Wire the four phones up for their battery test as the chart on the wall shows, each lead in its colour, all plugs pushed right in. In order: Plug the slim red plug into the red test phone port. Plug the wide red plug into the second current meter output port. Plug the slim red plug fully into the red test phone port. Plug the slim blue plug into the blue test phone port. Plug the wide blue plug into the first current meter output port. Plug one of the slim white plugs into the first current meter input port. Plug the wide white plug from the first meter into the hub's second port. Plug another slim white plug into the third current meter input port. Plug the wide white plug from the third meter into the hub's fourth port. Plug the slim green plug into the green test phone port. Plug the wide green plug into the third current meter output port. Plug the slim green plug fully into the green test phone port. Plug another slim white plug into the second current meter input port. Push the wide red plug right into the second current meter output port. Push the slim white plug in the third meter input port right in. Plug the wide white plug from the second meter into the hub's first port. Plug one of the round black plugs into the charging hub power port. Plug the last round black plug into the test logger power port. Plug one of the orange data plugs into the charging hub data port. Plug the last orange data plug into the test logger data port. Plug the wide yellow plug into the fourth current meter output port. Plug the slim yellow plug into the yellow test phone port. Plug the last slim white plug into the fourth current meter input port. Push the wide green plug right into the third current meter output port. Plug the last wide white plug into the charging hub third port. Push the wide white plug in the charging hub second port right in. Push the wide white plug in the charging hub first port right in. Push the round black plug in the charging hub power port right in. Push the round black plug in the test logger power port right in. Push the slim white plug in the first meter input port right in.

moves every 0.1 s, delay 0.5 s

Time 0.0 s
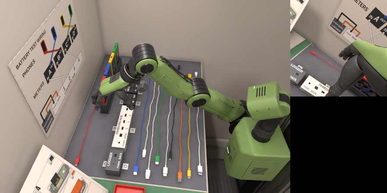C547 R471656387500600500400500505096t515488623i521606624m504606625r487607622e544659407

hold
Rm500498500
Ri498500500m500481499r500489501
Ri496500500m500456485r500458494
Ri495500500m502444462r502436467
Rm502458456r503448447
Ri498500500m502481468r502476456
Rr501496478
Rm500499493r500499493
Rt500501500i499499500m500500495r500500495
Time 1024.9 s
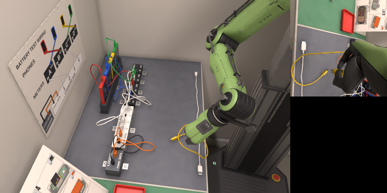C547 R539670373498579562422538450000t518536607i519555608m507545564r490542556e563618429

R478498550508512513500
R479497550508512513500
R481497551508511513500
R482497552508511513500
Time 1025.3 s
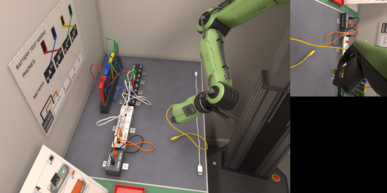C547 R530670395499570571410531468000t518536607i519555608m507545564r490542556e556608440

R483498552507510512500
R485498552507509511500
R487498553507508511500
R489498553506507510500
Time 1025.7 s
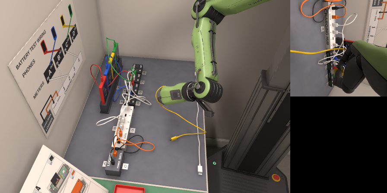C547 R520670417500561579402516488000t518536607i519555608m507545564r490542556e551599446

R490498553505505508500
R491499554505504507500
R491500554503503506500
R490501553501501504500
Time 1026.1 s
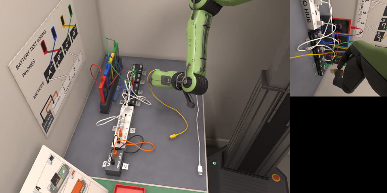C547 R513669440503553585400498504000t518536607i519555608m507545564r490542556e549593451

R487502551498498501500
R484504546496496499500
R482506536493494497500
R481507526491493496500
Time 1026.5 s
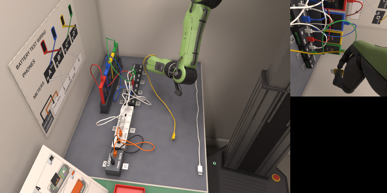C547 R509668463504546589402485512000t518536607i519555608m507545564r490542556e550588456

R483506517493495497500
R488504511496498499500
R494502505498499500500
R498500502499500500500
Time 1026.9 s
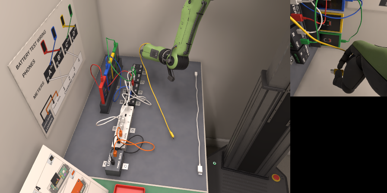C547 R503669485502548588402483511000t518536607i519555608m507545564r490542556e551582460

hold
hold
hold
hold
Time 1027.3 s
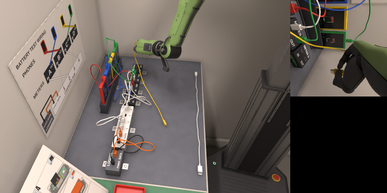C547 R496673493499556583401488507000t518536607i519555608m507545564r490542556e550580461

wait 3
R500501500
R500508500e500507500
R501517500e500516500
R501524500e501523500
R500528500e502527499
R500526500e501526499
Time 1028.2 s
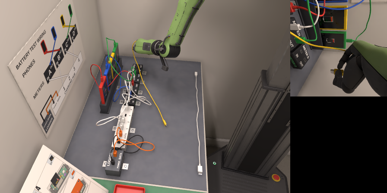C547 R496673494498557582401488506000t518536607i519555608m507545564r490542556e550580461

R501524500e501523500
R501520500e499519501
R501514500e498513501
R500506500e498505501
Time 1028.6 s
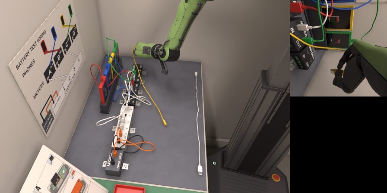C547 R496679494499557582401488507000t518536607i519555608m507545564r490542556e550586461

hold
R500499499
hold
hold
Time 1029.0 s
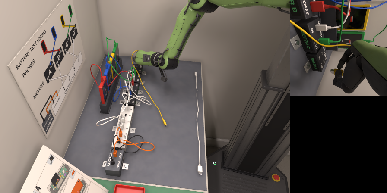C547 R496689494499557582401488507000t518536607i519555608m507545564r490542556e550596461

R496502501
R492503502
R489504503500501500500
R487505503
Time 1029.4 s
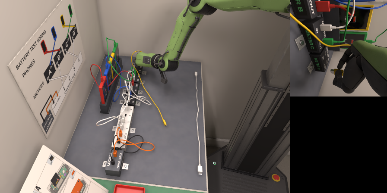C547 R496691494498557582401488506000t518536607i519555608m507545564r490542556e550598461

R488505503501502500500
R489505502
R492504501500501500500
R496502501
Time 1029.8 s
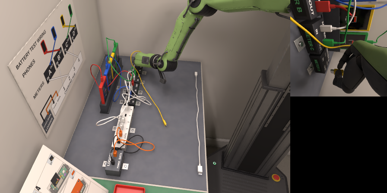C547 R494692494499557582401488507000t518536607i519555608m507545564r490542556e550599460

R499501501
hold
hold
hold
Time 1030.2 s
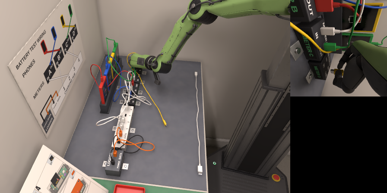C547 R489694496501556583401488509000t518536607i519555608m507545564r490542556e550605457

R499500499
R498501499
R499501499501501500500
R500501499
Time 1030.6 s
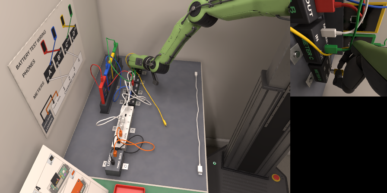C547 R488695496501556583401488510000t518536607i519555608m507545564r490542556e550606456

R500501500
R500501500500501500500
R501501500
R500501500
R500501500
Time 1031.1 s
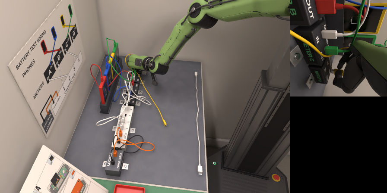C547 R487695496502556583401488510000t518536607i519555608m507545564r490542556e550607455

hold
hold
R500501500
hold
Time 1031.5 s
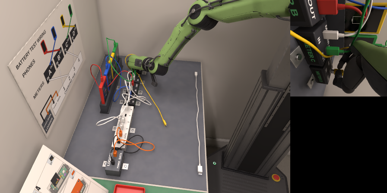C547 R487696496503556583401488511000t518536607i519555608m507545564r490542556e550608454

R501501500
R500501500500501500500
hold
R500501500
hold
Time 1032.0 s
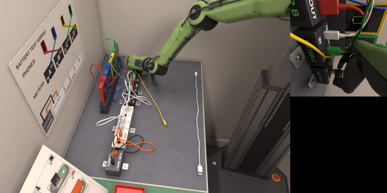C547 R487696496503556583401488511000t518536607i519555608m507545564r490542556e550609454

hold
hold
hold
R501500500
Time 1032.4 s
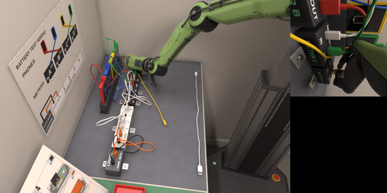C547 R487697496504556583401488512000t517536606i519555608m507545564r490542556e550610453

R501500499
hold
R501500500
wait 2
R500501500
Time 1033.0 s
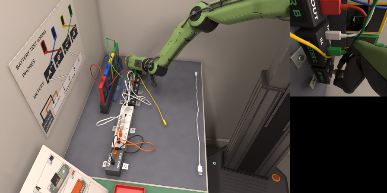C547 R487697496504556583401488512000t517536606i519555608m507545564r490542556e551610453

hold
R501501500
hold
hold
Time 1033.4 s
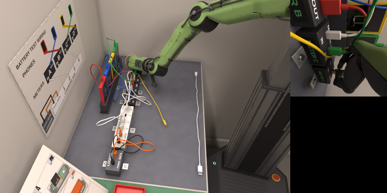C547 R488697496504556583401488513000t517536606i519555608m507545564r490542556e551610453

R500501501
hold
hold
R500501500
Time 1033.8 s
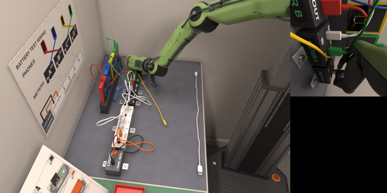C547 R488697495504556583401488513000t516536606i519555608m507545564r490542556e551610453

hold
R500501499
R501501500
R501501501500500500500
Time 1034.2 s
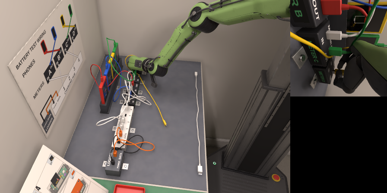C547 R488697496504556583401489513000t516536606i519555608m507545564r490542556e551610453

hold
R500501502
hold
R500501500
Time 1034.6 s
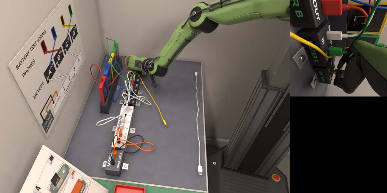C547 R488697495504556583401489513000t516536606i519555608m507545564r490542556e551610453

R500501499
hold
R500501500500500500500
hold
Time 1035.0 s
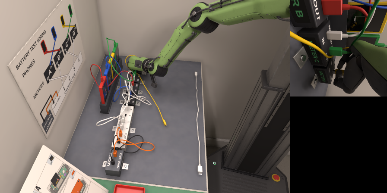C547 R488697496504556583402489513000t516536606i519555608m507545564r490542556e551611453

hold
hold
R501499500
R501497501500498500500
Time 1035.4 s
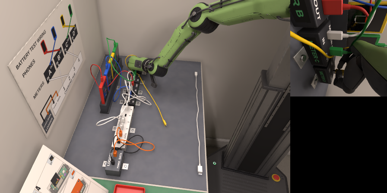C547 R488698496504556583402489513000t516536606i519555608m507545564r490542556e551611453

R500493502500497500500
R500491503501497500500
R502491509501498500500
R505492516
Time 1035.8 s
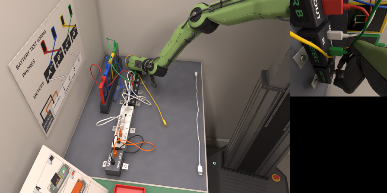C547 R488698496505556583402489513000t516536606i519555608m507545564r490542556e551611453

R507494525500500499500
R508497533500501498500
R510499538500503498500
R510500538500504499500
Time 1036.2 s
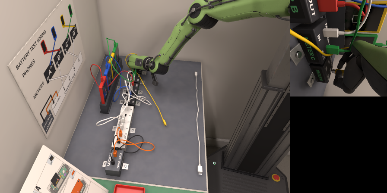C547 R488695496502556583401489510000t517536606i519555608m507545564r490542556e550607455

R509501532500504499500
R507501523500503500500
R504500512500502500500
hold
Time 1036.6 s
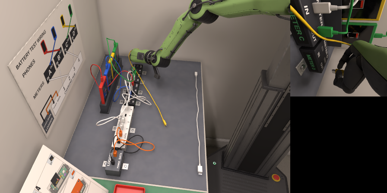C547 R490693507503556583401490510000t517536606i519555608m507545564r490542556e552604458

hold
hold
hold
R499500502
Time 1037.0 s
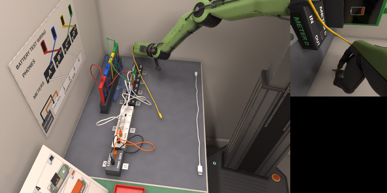C547 R494693520508556582402492515000t517536606i519555608m507545564r490542556e555609458

R498499504
R499499504
R500499504
R501500504500501500500
R501499503
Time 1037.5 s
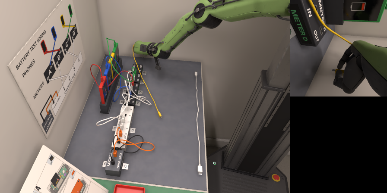C547 R495693521509556583402492516000t517536606i519555608m507545564r490542556e555609458

R501498503
R501498504
R501498504
R501497505
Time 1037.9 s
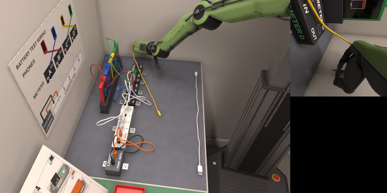C547 R494693523509556582402492516000t517536606i519555608m507545564r490542556e555610457

hold
hold
hold
R503497506500500500500
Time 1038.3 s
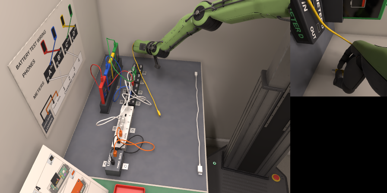C547 R494693523510556582402492517000t517536606i519555608m507545564r490542556e555611457

R504496507t500507497i501493497m500500499r500501500
Rt500506497i501494497
R503496507t500505498
Ri501495497
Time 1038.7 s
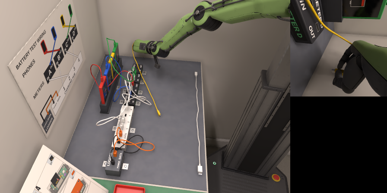C547 R494693524509556582402492517000t518536606i519555608m507545564r490542556e555611457

R502497507i500495498
R502497507t499504499m500500501r500500501
R502496507i500496498
Rm500500502
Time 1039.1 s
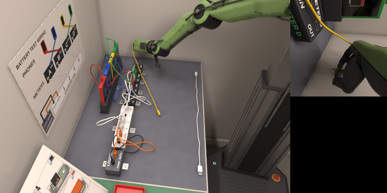C547 R494692524509556582402492516000t518536606i519555608m507545563r490543556e555609458

R502497505500500500500r500499501
hold
R500499501
R500499501m500500501r500500501
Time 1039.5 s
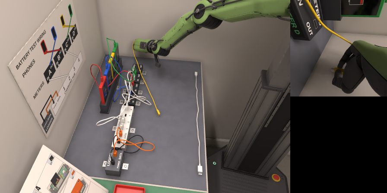C547 R495692525509556582402492516000t519535606i519555608m507545563r490543556e555609458

hold
Rt500506497i501494497m500499502r500500501
Rt501512494i502489494r500500501
Rt502519489i504483489
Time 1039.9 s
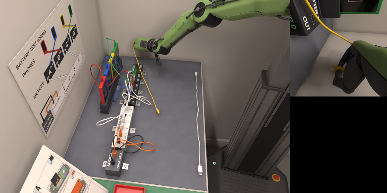C547 R495691526509556582402492516000t518535606i519555608m507545565r490542557e556608459

Rt503521487i504481486m500501498r500500499
Rr500501498
Rm500500497
R501499502m500500498
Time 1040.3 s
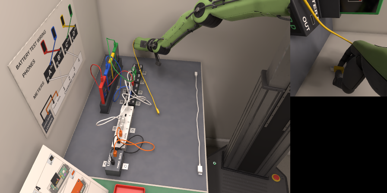C547 R495691526509556582402492516000t518535606i519555608m507544566r490542558e556609459

R501499501t504521486r500500499
R501499498
R500499493500499501500
R497499483499498501500
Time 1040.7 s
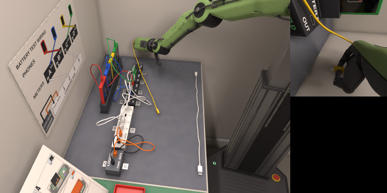C547 R495691526509556582402492516000t517536606i519555608m507545565r490542558e555609459

R495500474500497501500
R492501465500496501500
R490502460500496501500
R490504461500497501500
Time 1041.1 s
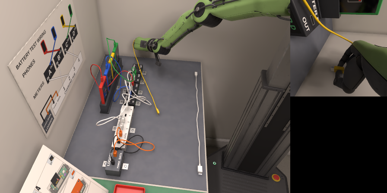C547 R495691526509556583402492516000t517536606i519555609m507545563r490543556e555608459

R492505467500498501500
R495505476
R496505484
R498504492
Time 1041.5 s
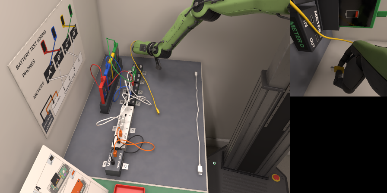C547 R493691516504556583401490512000t517536606i519555609m507545563r490543556e553603461

R500503496
hold
hold
hold
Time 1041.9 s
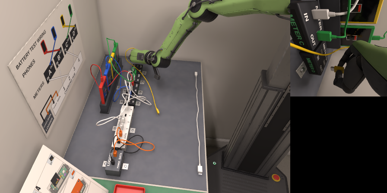C547 R489693502501556583401489508000t517536606i519555609m507545563r490543556e551603458

R499502498500500500500
R499503497
R499504497500501500500
R500503499
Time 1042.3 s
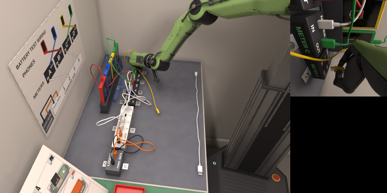C547 R488694499501556583401489509000t517536606i519555609m507545563r490543556e550605457

R500502499
R500501500
R500501500500500500500
R501501500
R500501500500501500500
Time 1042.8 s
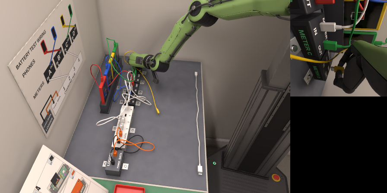C547 R488695498502556583401489509000t517536606i519555609m507545563r490543556e551606456

R500501500
hold
R501501499
hold
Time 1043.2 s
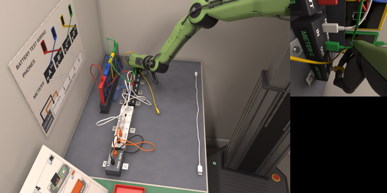C547 R488696498503556583401490510000t517536606i519555609m507545563r490543556e551608455

R500501500
R500502500
hold
R500502499500500500500
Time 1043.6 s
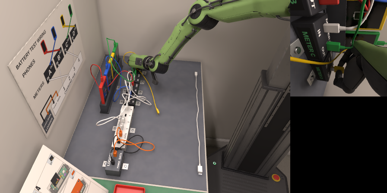C547 R488696498503556583401490511000t517536606i519555609m507545563r490543556e551608455

hold
hold
hold
hold
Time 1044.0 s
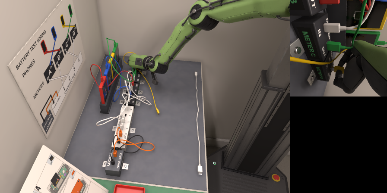C547 R488697498504556583401490511000t516536606i519555609m507545563r490543556e551609454

hold
R500501498
hold
R501501499
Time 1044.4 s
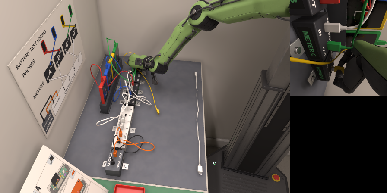C547 R488697498504556583401490512000t516536606i519555609m507545563r490543556e551609454

hold
hold
hold
hold
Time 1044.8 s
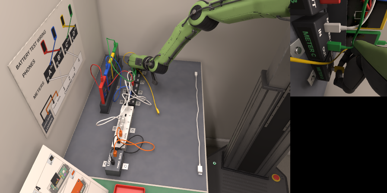C547 R488697498504556583401490512000t516536606i519555609m507545563r490543556e551609454

hold
R501501498500500500500
R501502498
hold
R501503499
R501503498
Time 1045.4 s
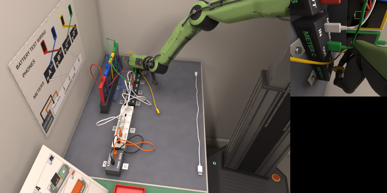C547 R488697498504556583401490512000t516537606i519555609m507545563r490543556e551609454

R502503498500500500500
R502504498
hold
R501504498499500499500
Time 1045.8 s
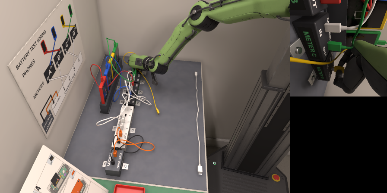C547 R488697498504556583401489512000t516536606i519556609m507545563r490543556e551609454

R502505498
hold
R502504497
hold
